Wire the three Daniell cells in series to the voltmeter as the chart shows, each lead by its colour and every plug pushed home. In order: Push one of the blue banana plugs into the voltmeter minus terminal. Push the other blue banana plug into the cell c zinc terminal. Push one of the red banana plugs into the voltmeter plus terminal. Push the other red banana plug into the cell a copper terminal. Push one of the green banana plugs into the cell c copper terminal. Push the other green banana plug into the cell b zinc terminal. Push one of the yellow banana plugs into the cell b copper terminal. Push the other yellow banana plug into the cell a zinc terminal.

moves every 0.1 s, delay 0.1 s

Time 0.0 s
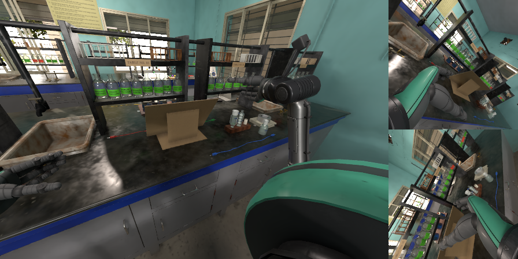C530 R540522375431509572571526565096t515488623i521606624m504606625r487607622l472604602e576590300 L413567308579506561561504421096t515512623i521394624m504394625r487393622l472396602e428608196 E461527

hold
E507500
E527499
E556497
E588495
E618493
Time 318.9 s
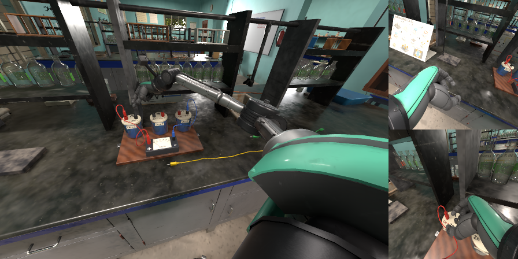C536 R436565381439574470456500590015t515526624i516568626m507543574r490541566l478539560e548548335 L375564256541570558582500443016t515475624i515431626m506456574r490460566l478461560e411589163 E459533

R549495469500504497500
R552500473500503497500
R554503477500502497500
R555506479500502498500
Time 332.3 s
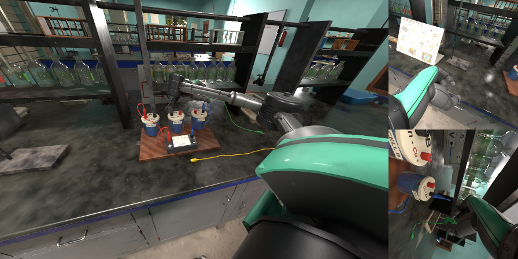C536 R515563397585547523474500596002t516533624i516556626m507544567r490542559l478540554e560542333 L375564256541570558582500443016t515475624i515431626m506456574r490460566l478461560e411589163 E459533

hold
hold
hold
hold
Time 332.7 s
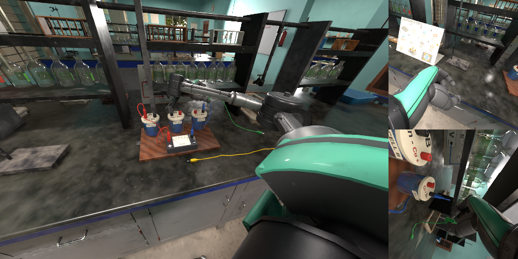C536 R515563397585547523474500596002t516533624i516556626m507544567r490542559l478540554e561542333 L375564256541570558582500443016t515475624i515431626m506456574r490460566l478461560e412589163 E459533

hold
hold
hold
hold
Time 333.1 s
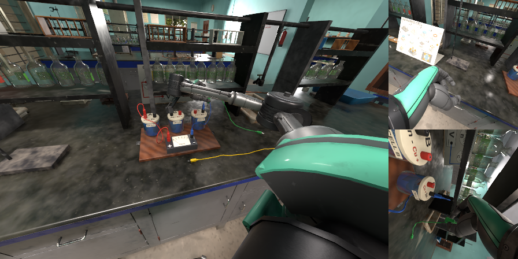C536 R515563397585547523474500596002t516533624i516556626m507544567r490542559l478540554e560542333 L375564256541570558582500443016t515475624i515431626m506456574r490460566l478461560e411589163 E459533

hold
hold
hold
hold
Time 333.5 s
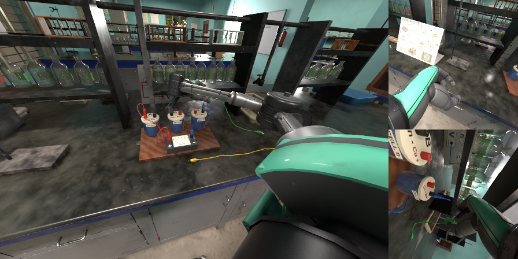C536 R515563397585547523474500596002t516533624i516556626m507544567r490542559l478540554e560542333 L375564256541570558582500443016t515475624i515431626m506456574r490460566l478461560e411589163 E459533

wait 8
R492501509t501506498i501494498
R483503519t501507498i501493498m500500499r500500499
R474504529l500501499
R471506532t501509498i501491497m500500498r499501498
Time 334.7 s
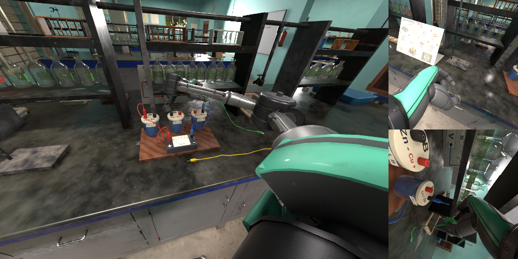C536 R511564402585547523474501597002t516533624i516556626m507544566r490542559l478540554e556542335 L375564256541570558582500443016t515475624i515431626m506456574r490460566l478461560e411589163 E459533

R475512527t502510497i502490496m500500498l500501498
R483518519t502512497i502488496m500501498r500501498
R492519510t501513496i502487495
R498516503t501515495i502485494m500500499
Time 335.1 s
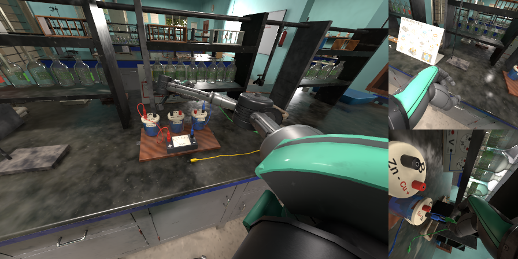C536 R502569411586547522474501597002t517534624i516556626m507545564r490543557l478541552e543544336 L375564256541570558582500443016t515475624i515431626m506456574r490460566l478461560e412589163 E459533

R500510500t501513496i502487495l500500499
Rt500508498i501492497m500500499r500500499
Rt500506498i501493498
Rm499500500r499500500l501500501
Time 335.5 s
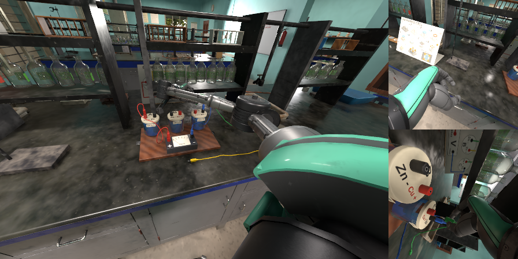C536 R502573412585547523474500596002t516534624i516556625m507545563r490543556l478541551e541546336 L375564256541570558582500443016t515475624i515431626m506456574r490460566l478461560e411589163 E459533

Rm500500501
Rr500500501
hold
hold
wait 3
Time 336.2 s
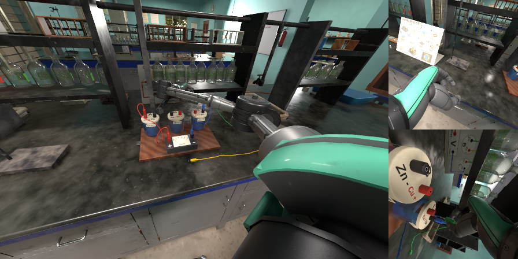C536 R502573412585547523474500596002t516533624i516556626m507545564r490543557l478541552e542546336 L375564256541570558582500443016t515475624i515431626m506456574r490460566l478461560e411589163 E459533

R500505502501500497500
R500509505502500494500
R500510505502500494500
R499507504502500496500
hold
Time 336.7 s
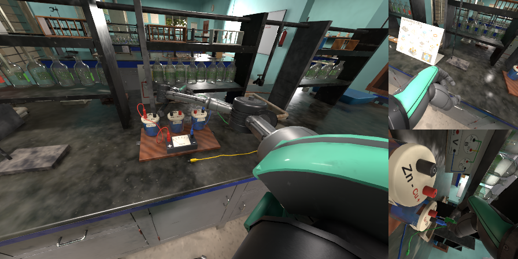C536 R502576413588541524474500597002t516533624i516556626m507545564r490543557l478541552e539547336 L375564256541570558582500443016t515475624i515431626m506456574r490460566l478461560e411589163 E459533

R500501500
hold
hold
hold
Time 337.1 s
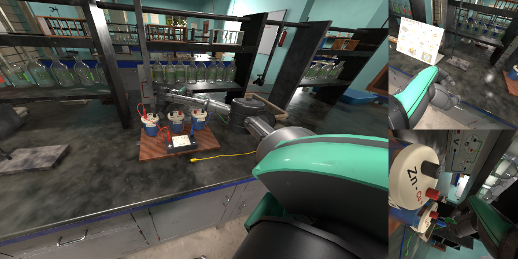C536 R502577414589540524474499597002t516533624i516556626m507545564r490543557l478541552e539548336 L375564256541570558582500443016t515475624i515431626m506456574r490460566l478461560e411589163 E459533

hold
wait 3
R500501500
R500503499
R500505499
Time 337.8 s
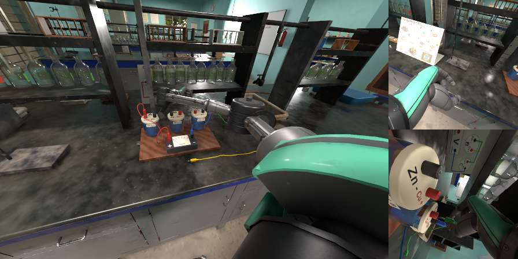C536 R502577414588540524474499597002t516533624i516556626m507545564r490543557l478541552e539548336 L375564256541570558582500443016t515475624i515431626m506456574r490460566l478461560e411589163 E459533

R500505499
R500504500
R500504500
Rt501508498i501492497
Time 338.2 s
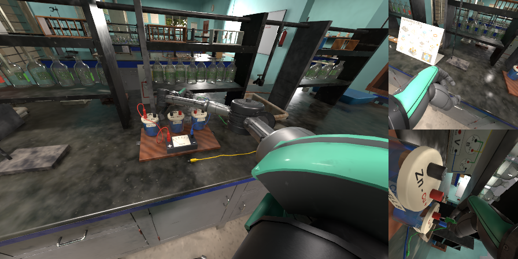C536 R502578414588540524474499597002t515533624i516556626m507545564r490543557l478541552e539549336 L375564256541570558582500443016t515475624i515431626m506456574r490460566l478461560e411589163 E459533

R500499500t502510498i502489496
Rt503511497m500500499r500500499l500500499
hold
R501500500i502489496
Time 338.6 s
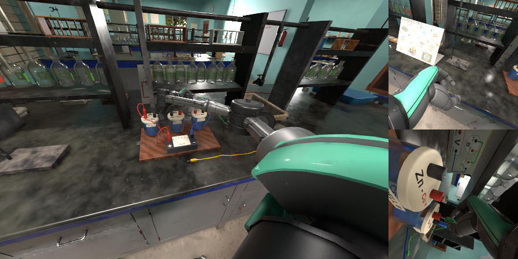C536 R502578413588540524474499597002t516534624i516556626m507545563r490543557l478541551e539549336 L375564256541570558582500443016t515475624i515431626m506456574r490460566l478461560e411589163 E459533

hold
hold
Rt501508498i501491497
Rt501506498i501492497
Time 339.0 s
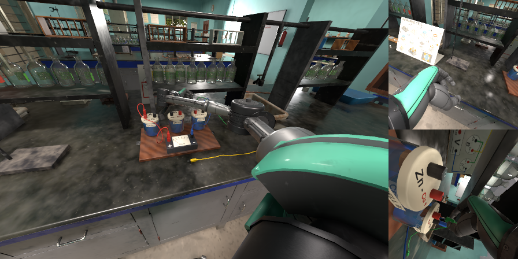C536 R502578414588540524474499597002t516534624i516556626m507545563r490543556l478541551e539549336 L375564256541570558582500443016t515475624i515431626m506456574r490460566l478461560e411589163 E459533

R500499500499500499500m500500501l500500501
R500497499r500500501
R500498499499500499500i501493498l501500501
R500501499499500499500
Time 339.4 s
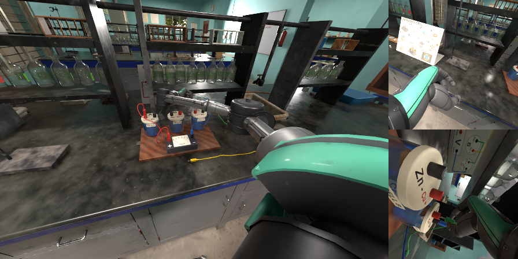C536 R502578413589539524474501597003t516533624i516556625m507545564r490543557l478541552e538549336 L375564256541570558582500443016t515475624i515431626m506456574r490460566l478461560e411589163 E459533

R500504499
R499506500
hold
R501499500t503509498i502491497
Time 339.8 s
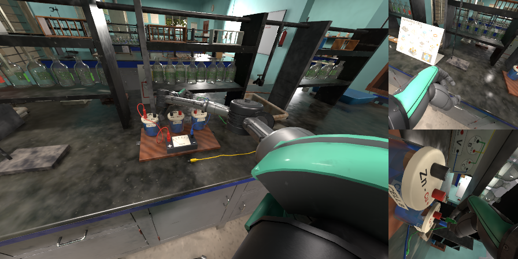C536 R502579413589539524474501597003t515533624i516556626m507545564r490543557l479541552e538549336 L375564256541570558582500443016t515475624i515431626m506456574r490460566l478461560e411589163 E459533

R501497500i502490497r500500499l500500499
Rm500500499
Ri501490496
hold
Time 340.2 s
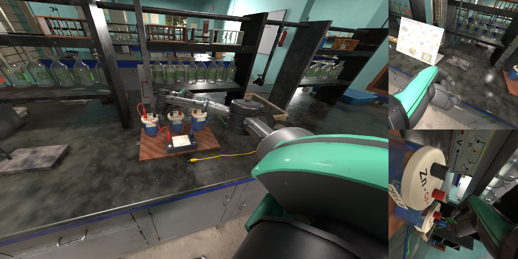C536 R502579413589539523474502597002t517533624i517556626m507545563r490543556l478541551e538549336 L375564256541570558582500443016t515475624i515431626m506456574r490460566l478461560e411589163 E459533

hold
Rt500508498i501494498
hold
Rm500500501l500500501
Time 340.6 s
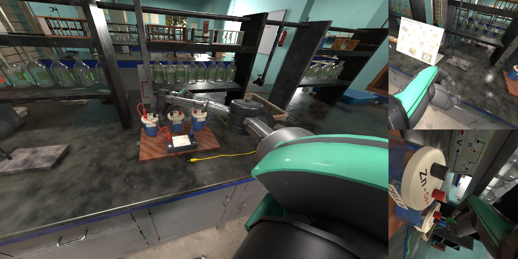C536 R502579413589539524474502597003t517533624i516556625m507545563r490542556l478541551e538549336 L375564256541570558582500443016t515475624i515431626m506456574r490460566l478461560e411589163 E459533

Rt500507498i501493498r499500501
hold
hold
hold
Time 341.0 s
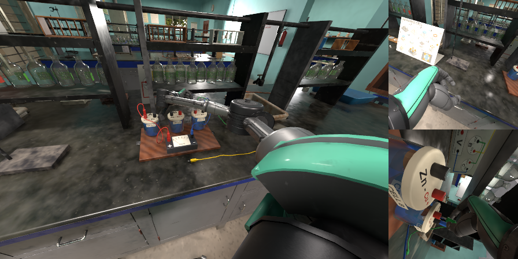C536 R502579413589539524474502597003t516533624i516556626m507545564r489542557l478541552e538549336 L375564256541570558582500443016t515475624i515431626m506456574r490460566l478461560e411589163 E459533

hold
hold
hold
hold
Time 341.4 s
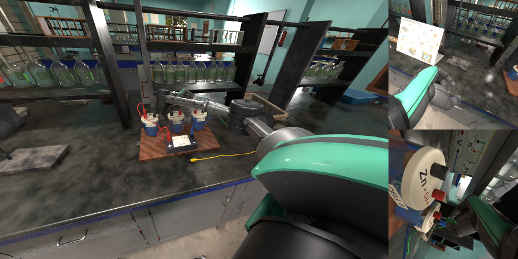C536 R502579413589539524474502597003t516533624i516556626m507545564r489542557l478541552e538549336 L375564256541570558582500443016t515475624i515431626m506456574r490460566l478461560e411589163 E459533

hold
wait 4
R500490494
R500480487499500499500
R499470479
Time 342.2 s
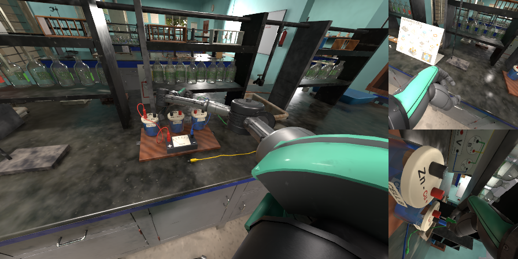C536 R502576412589539524474502596003t516533624i516556626m507545564r489542557l478541552e539549336 L375564256541570558582500443016t515475624i515431626m506456574r490460566l478461560e411589163 E459533

R499465474499500500500t500508498i501491497
R497462468499500500500t501510497i502489496r500500499
R496462465t501512496i502488495m500500499l501500499e507483501
R494469468499500499500t501513496i502486495r500501499e505465501
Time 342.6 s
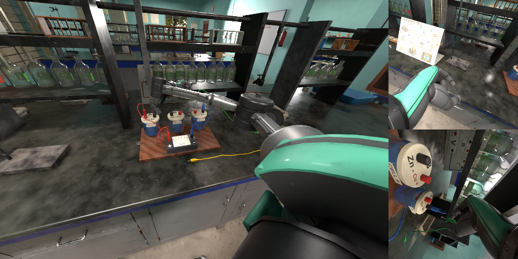C536 R501563401589539524473503596002t516533624i516556626m507545564r489542557l478541552e543545336 L375564256541570558582500443016t515475624i515431626m506456574r490460566l478461560e411589163 E459533

R495476473t501515495i503485494e501447500
R497481476498501500500e500444497
R495479476498501500500l500501500e496448492
R488473476497501500500t501515495e487451490
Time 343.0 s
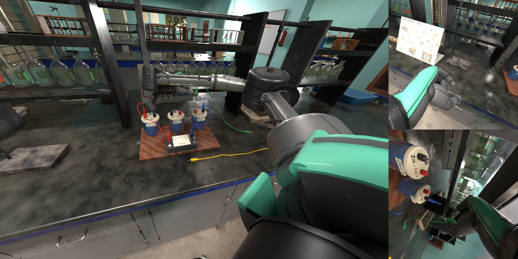C536 R499553390590537524473505596002t516534624i517555626m507545563r490543556l478541551e545528336 L375564256541570558582500443016t515475624i515431626m506456574r490460566l478461560e411589163 E459533

R485479486497501499500e483465491
R485489506497501499500e479482495
R490504520t502513496i501487495r500500499
R495509522498500499500t502511497i501488496
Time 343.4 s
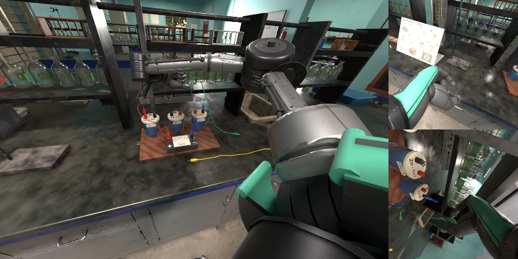C536 R494547388591536521474508596002t516534624i517555626m507545563r490543556l478542551e539513333 L375564256541570558582500443016t515475624i515431626m506456574r490460566l478461560e411589164 E459533

R499506515t502513496i501487495
R501502506500499500500t501511497i501488496
R501500501t501507498i501493497
Rr500500501l500499500
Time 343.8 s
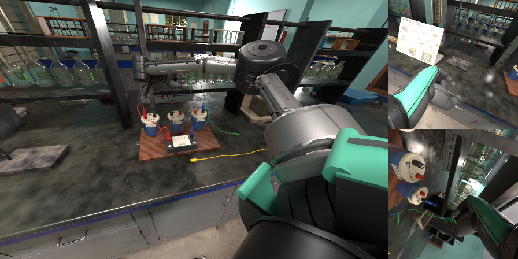C536 R493549392591536521474510596002t516533624i516556626m507545563r490543556l478542551e536515333 L375564256541570558582500443016t515475624i515431626m506456574r490460566l478461560e411589163 E459533

Rm499500501
Rl501499501
hold
B499497500
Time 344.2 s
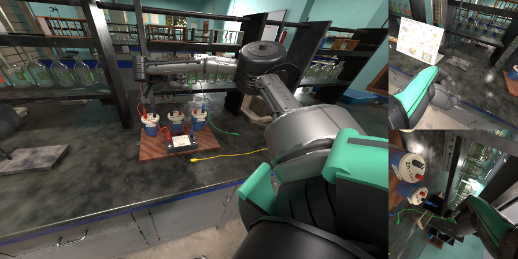C536 R493549392591536522473510596002t516533624i516556625m506545564r490543557l478541552e536515333 L375564256541570558582500443016t515475624i515431626m506456574r490460566l478461560e411589163 E459533

R500499499 B495489500
B490477500
B485468500
B483463499
